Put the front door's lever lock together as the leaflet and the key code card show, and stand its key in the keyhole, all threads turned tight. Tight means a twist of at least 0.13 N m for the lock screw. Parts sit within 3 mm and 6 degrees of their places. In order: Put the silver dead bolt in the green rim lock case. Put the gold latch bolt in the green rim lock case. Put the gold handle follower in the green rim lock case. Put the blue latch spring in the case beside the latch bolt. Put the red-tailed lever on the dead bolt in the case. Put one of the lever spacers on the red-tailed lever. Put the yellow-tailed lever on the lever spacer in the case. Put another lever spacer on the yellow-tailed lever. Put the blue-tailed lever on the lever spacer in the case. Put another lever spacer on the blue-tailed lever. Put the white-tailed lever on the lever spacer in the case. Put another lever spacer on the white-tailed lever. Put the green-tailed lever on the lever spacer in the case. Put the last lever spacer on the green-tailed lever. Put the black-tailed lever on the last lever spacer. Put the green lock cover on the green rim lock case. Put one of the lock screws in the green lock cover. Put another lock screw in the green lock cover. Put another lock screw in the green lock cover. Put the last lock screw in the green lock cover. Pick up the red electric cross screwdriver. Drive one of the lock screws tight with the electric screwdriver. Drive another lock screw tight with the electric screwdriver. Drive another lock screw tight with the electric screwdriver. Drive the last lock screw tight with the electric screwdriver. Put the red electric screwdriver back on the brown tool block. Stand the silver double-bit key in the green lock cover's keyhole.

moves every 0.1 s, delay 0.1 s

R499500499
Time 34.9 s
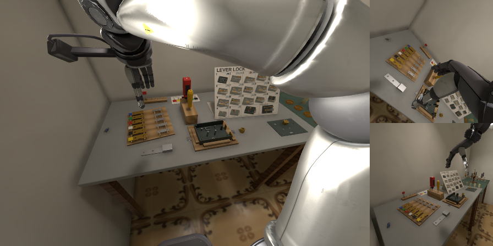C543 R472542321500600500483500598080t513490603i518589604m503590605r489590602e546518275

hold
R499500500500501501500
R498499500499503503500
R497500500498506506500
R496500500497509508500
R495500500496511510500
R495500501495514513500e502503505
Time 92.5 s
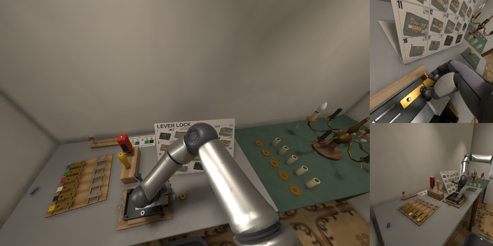C543 R471663305474595518588515546016t513519604i512559605m505538560r492534555e511568304

R504474498499500499500
R517475494497498495500m500500501
R533481490494497490500
R550494484491495484500
R558508482489494482500m500499501
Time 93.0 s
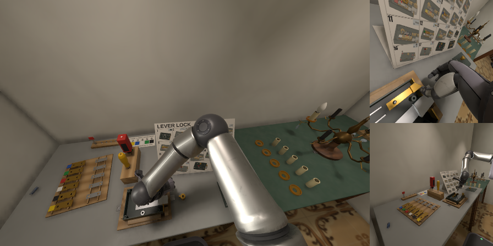C543 R478654303481597513587511547016t513519604i512559605m505538561r492534555e516560304

R552521484490495483500
R538526488492496487500
R520519493
hold
R502502499
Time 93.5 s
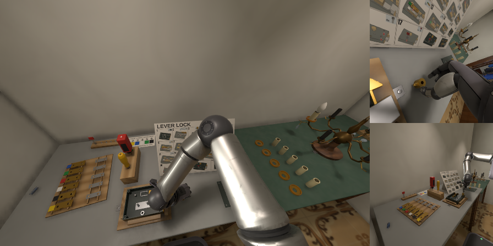C543 R497661297500600500585500552016t513519604i512559605m506537562r492534555e520562306

hold
hold
R499505500500503500500t500497500i500504500
R499510501499504500500
R500513501499504500500i500503500
R500512501500502500500
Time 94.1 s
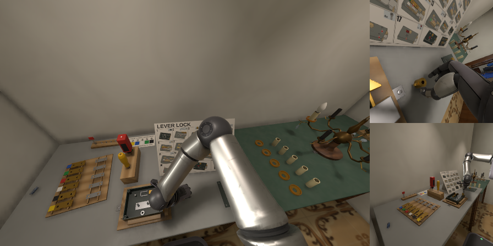C543 R497663297500600500586500550019t512517604i513562605m506537562r492534555e520564306

R500509500
R499506500
R499503500
hold
hold
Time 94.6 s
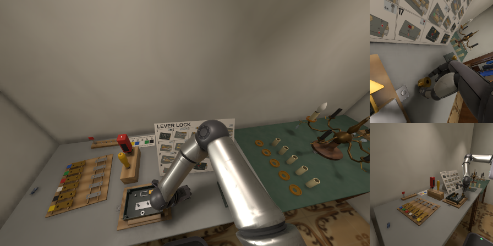C543 R497667297500600500587500549020t512516604i512562605m505537562r492534555e519567306

hold
Rt500504500i500495500
hold
Rt500504500i500495500
Rt500503500i500494500
Rt500503500i500495500
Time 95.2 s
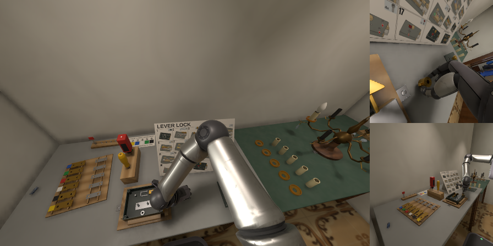C543 R497667297500600500587500549014t513520604i513558605m506537562r492534555e519567306

Rt500503501i500494500
Rt500503501i500499500
Rt500502500i501495499
R500500499t500505498i501494498m500500498r500500498
Ri501493498m500500497
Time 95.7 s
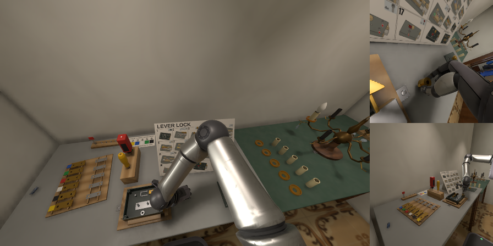C543 R497667297500600500587500549011t513522605i513554606m506537562r492534555e519567306

R500499499t501508498i501492498r500500497
R500496499m500500497
R500492500m500500497r500500498
R500488500t501507499r500500498
R497482500500505500500
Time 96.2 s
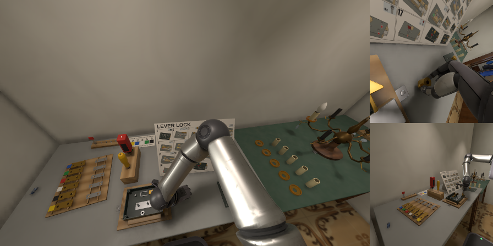C543 R497666297500600500587500549010t513522604i513553605m506537557r492534552e519567306

R493476500500514500500
R486473501500524500500m500500499r500501499
R479475502500532500500
R474480503500536499500
R472485503500538499500
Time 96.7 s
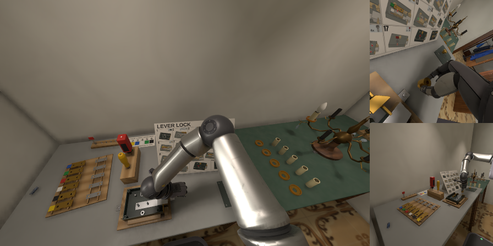C543 R492656298500600500598500521010t513522605i513553605m506537556r492535550e521563306

R472488503500538500500
R473491502500538500500
R474492501500539500500
R474493500500539500500
R475494498500539501500
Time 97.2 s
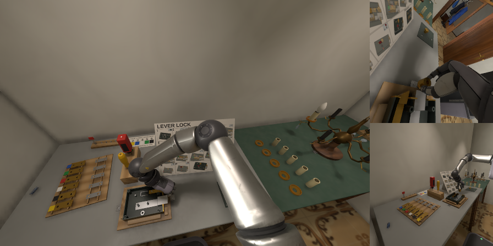C543 R480652299501600500593499463010t513522605i513553605m506537556r492535550e518567306

R475495497500538501500
R476495496500538500500
R475496497500538500500
R475496497500538500500
R475497498500538500500
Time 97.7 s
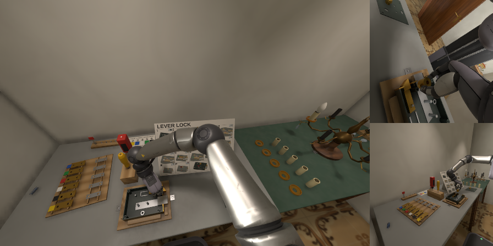C543 R469650298500600500557500418010t513522605i513553605m506537556r492535550e517571306

R475497499500539500500
R474498499500539500500
R473498499500539501500
R473498499500538501500
R472499499500538500500e509509503
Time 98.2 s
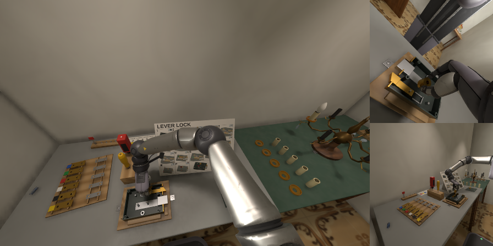C543 R458649298500600500502500400010t513522605i513553605m506537556r492535550e518573307

R471500499500538500500
R470503499500539500500
R468505500500539500500
R471510500500535500500
R477514499500528501500
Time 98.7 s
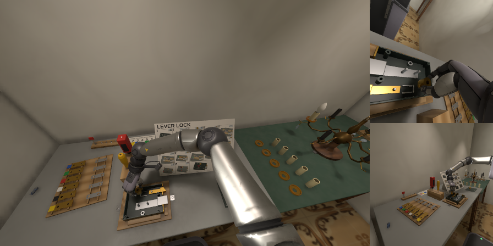C543 R444651298501600500446500416010t513522605i513553605m506537556r492535550e520576307

R485514499500519501500
R493509499
hold
R499500499501501500500
hold
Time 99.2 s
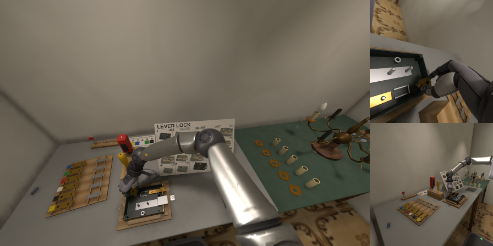C543 R440655298500600499429499429010t513522605i513553605m506537556r492535550e519577307

hold
hold
R500500499
R500502499500503500500
R500504498500505500500
R500505498500505500500
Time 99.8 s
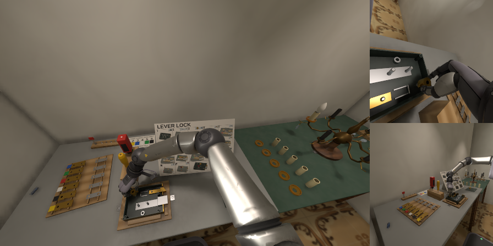C543 R439655298500600500428500431010t513522605i513553605m506537556r492535550e518576307

R500506499
R500506499
R499506499
R499506499
R500506499
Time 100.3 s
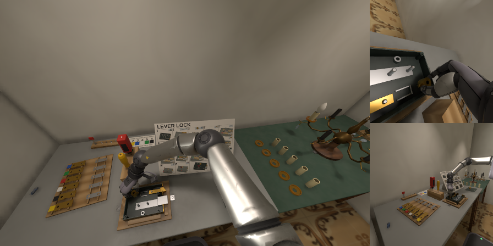C543 R439658298500600500425500433010t513522605i513553605m506537556r492535550e518577307

R500507499
R500507499
R500507499
R500506499
R500506499
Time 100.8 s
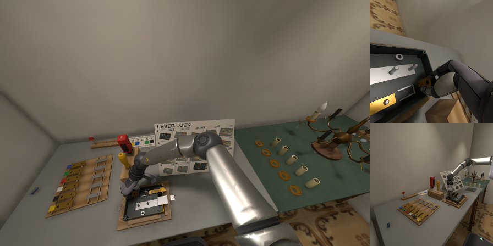C543 R439661298500600500425500433010t513522605i513553605m506537556r492535550e518580307

R500506500
R500506500
R500505499
hold
hold
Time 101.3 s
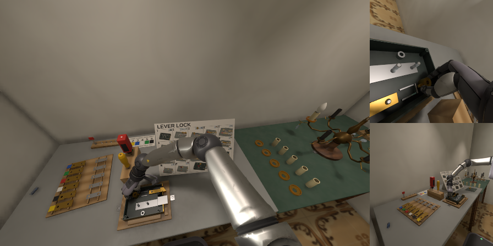C543 R439664298500600500425500433010t513522605i513553605m506537556r492535550e517582306

R500499499
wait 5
Rt501505499i501496499
Rt500501500i500499500
Rt500499500i500501500
Rt500497500i500502500
Rt500496500i500504500
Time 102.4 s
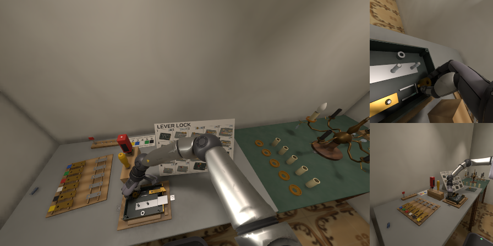C543 R439664298500600500425500433011t513521605i513554606m506537556r492535550e517582306

Rt500495500i500506500m500500501r500500501
Rt500498500m500499503r500499503
Rt500501500m500500505r500499504
Rr500499504
Rm500501503
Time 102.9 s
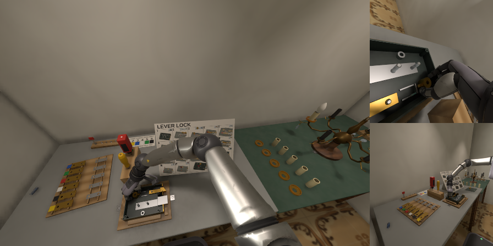C543 R439664298500600500425500433018t512517605i513560606m506536559r492534552e517582306

R500498499r500500502
R500493499m500500502
R500486500
R500479500
R502474500500502500500
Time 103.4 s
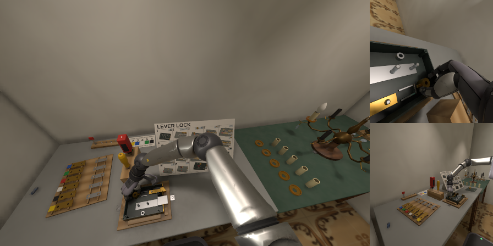C543 R439663298500600500425500433017t513518605i513560606m506537562r492534555e518580307

R509472502500505500500
R520475505500510500500
R535483509500516500500
R543491511500519500500
R543497510500517500500
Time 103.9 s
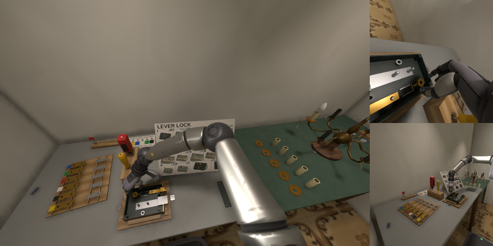C543 R446652300500600500419500442017t513518605i513560606m506537563r492534555e526570308

R533500507500512500500
R519501504
hold
hold
R499500499500500500500
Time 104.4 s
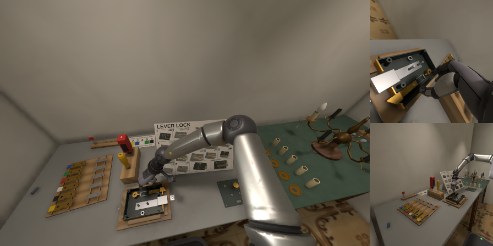C543 R458651303500600500410500456017t513518605i513560606m506537563r492534555e537564308

hold
hold
B500501501
B501507504
B502517510
B503527516
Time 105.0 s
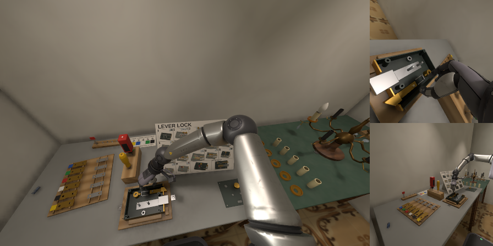C543 R458651303499600500410499456017t513518605i513560606m506537563r492534555e537564308

B504536521
B504544526
B504551531
R500499499 B505557535
B506562537
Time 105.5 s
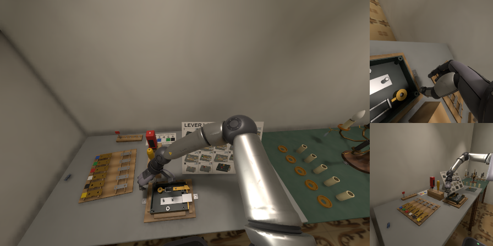C543 R458652303499600500410500456017t513518605i513560606m506537563r492534555e541564308

B506565539
B505567541
B505568542
B505567541
B506565539
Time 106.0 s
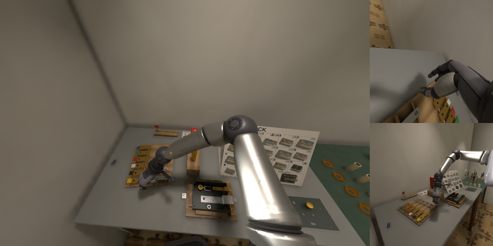C543 R458651303500600500410500456017t513518605i513560606m506537563r492534555e543564308

B506561537
B505556534
B504550530
B504543525
B503534521
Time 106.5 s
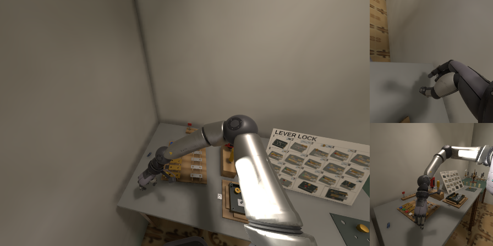C543 R459652303500600500410500456017t513518605i513560606m506537563r492534555e539564308

B503525516
B502516510
hold
hold
hold
